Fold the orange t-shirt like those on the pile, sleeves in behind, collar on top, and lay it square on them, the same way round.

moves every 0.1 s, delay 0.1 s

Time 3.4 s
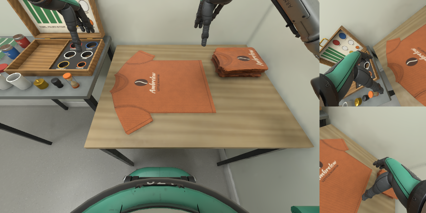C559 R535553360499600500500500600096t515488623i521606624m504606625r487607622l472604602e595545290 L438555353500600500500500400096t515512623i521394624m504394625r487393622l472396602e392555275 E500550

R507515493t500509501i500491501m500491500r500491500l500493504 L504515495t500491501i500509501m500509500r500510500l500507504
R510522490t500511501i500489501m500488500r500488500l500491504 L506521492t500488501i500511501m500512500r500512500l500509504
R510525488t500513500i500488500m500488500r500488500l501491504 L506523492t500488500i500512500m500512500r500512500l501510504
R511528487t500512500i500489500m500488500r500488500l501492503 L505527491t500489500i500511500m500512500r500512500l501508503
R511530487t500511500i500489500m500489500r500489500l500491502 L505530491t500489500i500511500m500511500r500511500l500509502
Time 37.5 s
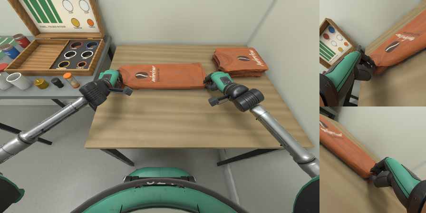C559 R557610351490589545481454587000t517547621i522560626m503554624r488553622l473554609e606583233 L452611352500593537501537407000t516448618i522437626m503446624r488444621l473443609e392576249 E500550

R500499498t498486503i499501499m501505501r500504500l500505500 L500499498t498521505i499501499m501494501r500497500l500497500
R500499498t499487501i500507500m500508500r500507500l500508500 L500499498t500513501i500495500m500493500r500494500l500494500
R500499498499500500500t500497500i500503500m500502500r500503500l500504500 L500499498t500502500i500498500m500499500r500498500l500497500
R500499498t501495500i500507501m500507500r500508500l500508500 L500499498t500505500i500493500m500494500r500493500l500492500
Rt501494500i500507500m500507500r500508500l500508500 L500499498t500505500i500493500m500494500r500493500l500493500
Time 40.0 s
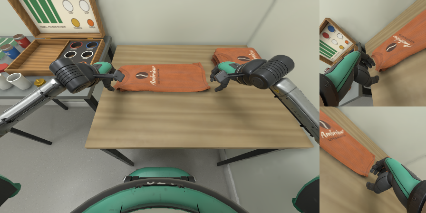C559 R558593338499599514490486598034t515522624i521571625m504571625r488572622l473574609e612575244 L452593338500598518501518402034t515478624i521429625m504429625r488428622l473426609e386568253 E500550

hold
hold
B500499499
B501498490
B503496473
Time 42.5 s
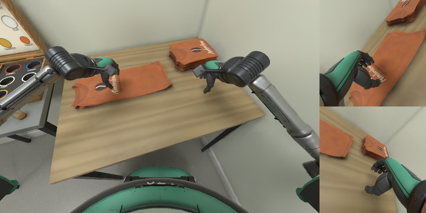C559 R544592338498599512501488599058t515510624i521583625m504583625r487584622l472586609e604580253 L451594345502599513481514403058t515490624i521417625m504416625r488416622l472414609e386566255 E500550

R464501500499507502500e483498530 L496505519497516500500
R462501501499508502500e485489535 L496505521497517499500
R461502500499508502500e485483539 L497505521497517499500
R460502500499509502500e481483539 L497505522498517500500
R460502500499509502500e474486537 L497505522498518500500
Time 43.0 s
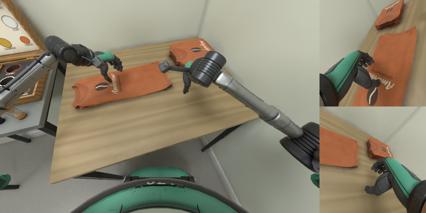C559 R524593338497599511516489598058t515510624i521583625m504583625r487584622l472586609e596576270 L450597356506600507453509412058t515490624i521417625m504416625r488416622l472414609e388564261 E500550

R459501501499508502500e468488533 L496505522498518500500
R458502501499508502500e463491529 L496505522498517500500
R457502501499509502500e460491526 L497504521498517500500
R457503501499509502500e460488524 L497505520498517500500
R458503501499509502500e461484523 L497504519498516500500
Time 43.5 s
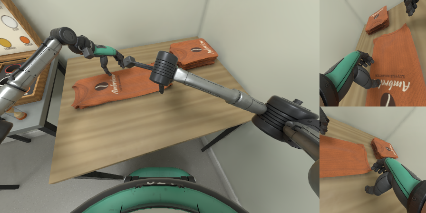C559 R502594338496599510532492594058t515510624i521583625m504583625r488584622l472586609e579570287 L448600367507600500428505431058t515490624i521417625m504416625r488416622l472414609e396565273 E500550

R460503501499509502500e461482520 L498504518498515500500
R461503502499508502500e461481517 L498504517498513501500
R462503502499508502500e461479514 L498503516498512501500
R463505502499510502500e459479511 L498503514499511500500
R464505502499511501500e457480507 L498502511499509500500
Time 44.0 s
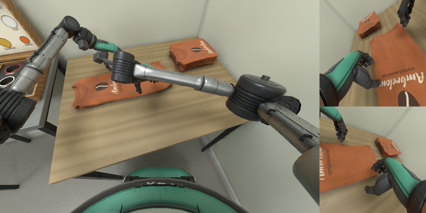C559 R481596339495600509547495588058t515510624i521583625m504583625r488584622l472586609e558561297 L447602376506600494413503451058t515490624i521417625m504416625r488416622l472414609e409560286 E500550

R466506502499512501500e458481503 L498502506
R469508502499511501500e459481500 L500500502500502501500
R472509503500510501500e462484496 L500500499
R474508503500510501500e463487493
R477507502499509501500e466489492
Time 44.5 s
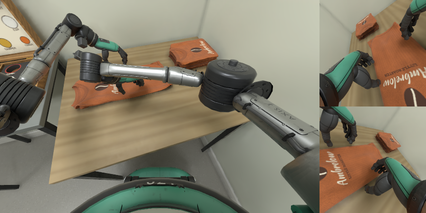C559 R465601340495600508564497577058t515510624i521583625m504583625r488584622l472586609e536551298 L447603378505600493409502458058t515490624i521417625m504416625r488416622l472414609e415556291 E500550

R481506502499507501500e471489492
R488503501500504501500
hold
hold
hold
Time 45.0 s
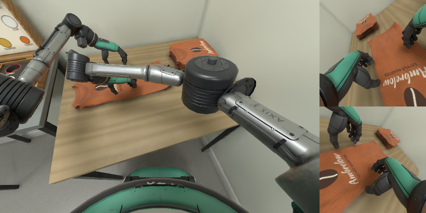C559 R458602341495600508570498571058t515510624i521583625m504583625r488584622l472586609e524547294 L447603378505600493410502457058t515490624i521417625m504416625r488416622l472414609e415557291 E500550

R501502501 L502502498500501499500
R501505501 L503504497
R501507501501500500500 L504506495499502500500
R501508501 L504507495499503500500
R501508501 L504509495499504499500
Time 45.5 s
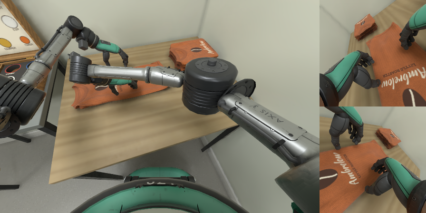C559 R458605341495600508570498571058t515510624i521583625m504583625r488584622l472586609e524548294 L448604377506600492409502460058t515490624i521417625m504416625r488416622l472414609e415558291 E500550

R500509500501500501500 L504510497499504499500
R500509500 L503510498
R500510500 L502510499
R501509500 L500510499
R500508499 L500510500
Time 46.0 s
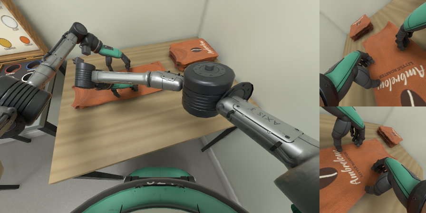C559 R459610342494599509570498571058t515510624i521583625m504583625r488584622l472586609e524550294 L449610375506599491407502463058t515490624i521417625m504416625r488416622l472414609e417559291 E500550

R500507500 L500509500
R500506500 L501507500
L500504499
hold
hold
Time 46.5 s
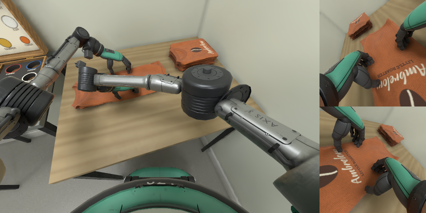C559 R459613342494599509570498571058t515510624i521583625m504583625r488584622l472586609e524551293 L449613375506599491407503463058t515490624i521417625m504416625r488416622l472414609e418560291 E500550

hold
Lm499500500
hold
R499500500
hold
Lt501500500
hold
Rm499500501 Lm500501500
R500501500 L500501500
R500502500 L500502500
R500503499 L500503500
Lm501500500
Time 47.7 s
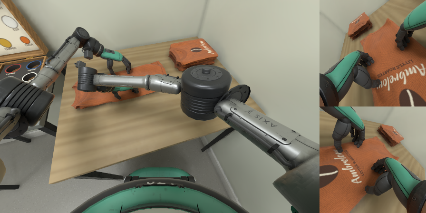C559 R458613342494599510570497571058t515510624i521583625m504583626r487584622l472586609e523551293 L449614375506599491407502463058t515490624i521417625m504417625r488416622l472414609e418560291 E500550

R500503500
hold
Rm501500500
Rt500501500r500497500l500498500 Lt500498500i500502500m500502500r500502500l500502500
Rt500509500i500495500m500497500r500493500l500494500 Lt501490500i500505500r500506500l500506500
Rt501518498i500491499m500495499l500494500 Lt501480498i500510500m500505500l500506500
Rt501523497i500488499m500493499 Lt502475496i500512499m500507499r500505500l500504500
Ri500490499m500492499r500496500l500495500 Lt501482497i500510499m500508499r500505500l500505500
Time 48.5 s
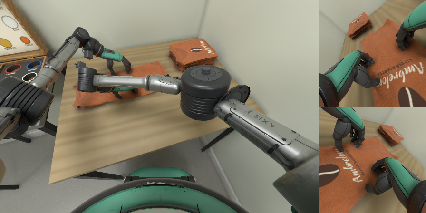C559 R458613342494599510570497571047t516518624i521578625m504582625r488578622l472580609e523551293 L449614375506599491407502463047t515482624i521422625m504419625r488421622l473419609e418560292 E500550

Rt500506499m500493500r500494500l500493500 Lt500494499i500506499m500507500r500508500l500507500
Rt499499500m500494500r500493500l500494500 Lt499501501i500503500m500505500r500507500l500507500
Rt499495502i500501501m500497501r500497500l500498500 L500501500t499506501i500499500m499502500r500503500l500503500
Rt499490502i500505501m500501501r500503500l500503500 Lt499511502i500495501m499498501r500496500l500497500
Rt499487502i500507501m500503501r500506500l500506500 Lt499514502i500492501m500497501r500493500l500494500
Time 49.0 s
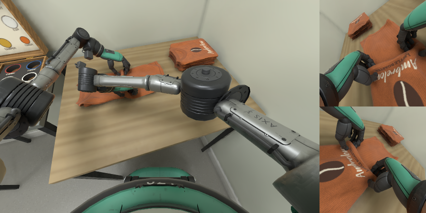C559 R458613342494599510570497571025t516531622i521569624m504573624r488571622l472573609e523551293 L449614375506599491407503463024t516468622i521432624m504427624r488430622l472428609e418560291 E500550

Rt499488501m500503501 Lt499513502m500496501l500494500
Rt500490501i500505500m500503501r500504500 Lt499511501i500495500
Rr500501500 Lt500509501i500498500m500497501
Rt500495500m500503501
Rt500501500i500498500m500500501r500497500l500498500 Lt500501500i500503500m500501500r500502500l500502500
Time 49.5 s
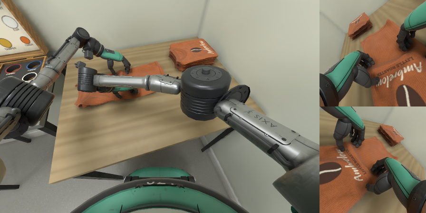C559 R458613342494599510570497571044t515517624i521577625m504575625r488577622l472579609e523551293 L449614375506599491407503463044t515483624i521423625m504424625r488423622l472421609e418560292 E500550

Rt500507499r500495500l500495500 Lt500493499r500505500l500506500
Rt501519497i500492499m500497499 Lt501481497i500508499m500504499r500505500l500505500
Rt502528493i500487498m500494499r500497500 Lt502472493i500512497m500507498
Rt502525493i500487498m500492499r500497500l500497500 Lt502474492i500513497m500508498r500503500l500503500
Rt501516495i500490498m500492499r500495500l500495500 Lt501485495i500509498m500508499r500505500l500505500
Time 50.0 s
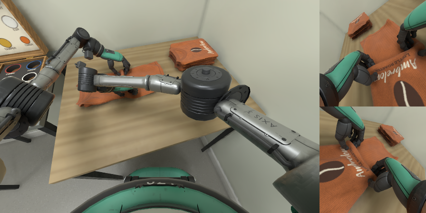C559 R458613342494599510570497571016t517539620i521567624m504572624r488572622l472574609e523551293 L449614375506599491407502463015t516462620i521434623m504429623r488428622l472426609e418560291 E500550

Rt500505500m500493500r500494500l500494500 Lt500495499r500506500l500506500
Rt499498502i500496500r500494500l500494500 Lt500499501i500504500m500504501r500505500l500505500
Rr500495500l500495500 Li500504500r500504500l500504500
Rt499497501i500497500m500497500r500496500l500496500 Lt500498500i500505499m500503500r500504500l500503500
Rt500499500i500497499m500497500r500497500 Lt500496499i499506499m500504500l500503500
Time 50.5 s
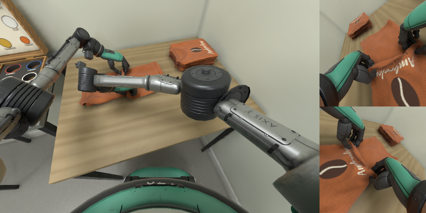C559 R458613342494599510570497571006t516542620i521563624m504565624r488563622l472565609e523551293 L449614375506599491407503463006t517457620i521437624m504435624r488436622l472434609e418560291 E500550

Rt500505499i499494499m500496500l501498500 Lt500491497i499508498m500505499r500502500
Rt501509497i499493498m500496499 Lt501489496i499509498m500505499r500502500l500502500
Rt501514495i499490497m500494499r500499500 Lt501487495i500511497m500506499r500502500l500502500
Rt502515494i500489497m500494499r500498500l500498500 Lt501486494i500512496m500506498r500502500l500502500
Ri500489496 Lm500506498r500502500l500502500
Rt502515493i500487496m500493498r500497500l500497500 Lt501485494i499513496m500507498r500502500l500502500
Rt501516493
Lt501485493r500501500l501501500
Ri499487495m500493498r500498500l500499500 Lt501484493i500515495m500507498r500502500l501502500
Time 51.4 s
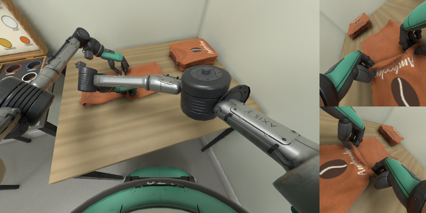C559 R458613342494599510570497571002t517544621i521562625m504561624r488558622l473559609e523551293 L449614375506599491407503463003t517456621i520438625m504439625r488442622l472440609e418560292 E500550

Rt502517492i499486495
Rl500499500 Ll500501500
Rm500493498 Lt501483492m501508497r500501500l500501500
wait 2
Rr500498499
Ri499485495m500493497 Li499516495
Lt501483492
Rr500499500 Lr500501500
Rt502518492m501493498l500499500 Lt501482492m500508497l500501500
R499501499 L499501500
R500497499 L500496500500500500500
R501491500500500500500m500492497 L500491501i500516494m500509497
R502485501500500499500r500499500 L501485502i500517494r500501500
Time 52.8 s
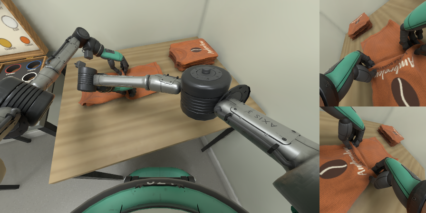C559 R458612342494599510570497571002t516544621i520562625m504560625r487556622l473557609e523551293 L449613375506599491407503463002t517456621i521438626m504440625r488445622l473443609e418560291 E500550

R502480501 L502480502501499499500
R503478501501500499500t502519491 L503477502t501481491l500501500
R503476501 L503476502500499499500
R503475501501500499500i500484494 L503474503500499498500
R503475501 L503474502
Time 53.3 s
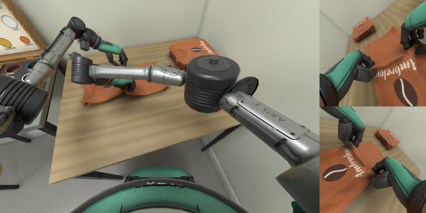C559 R460602342496599511570496571002t516544621i520562625m504560625r487555622l473557609e526546295 L451603376508599492407504463002t517456622i522438626m503440625r488445622l473444609e416558292 E500550

R503475501501500499500r500499500l500499500e504483505 L503474502501500499500r500501500
R503474501 L503474502501499499500
R503475501501500499500 L502475502
R503476501 L502477502500499499500
R503478501501500499500e502484502 L503478503
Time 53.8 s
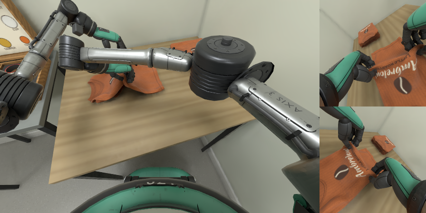C559 R461589343497599512570493571002t516544621i521562625m504560625r487555622l472556609e527539298 L452590377510599493408506461002t517456622i522438626m503440625r488446622l473444609e415554293 E500550

R503479501e501481502 L503480502501500498500
R502482501e502484501 L502481502
R502486500 L501486501m501509496
R501491500500500499500 L501491501
hold
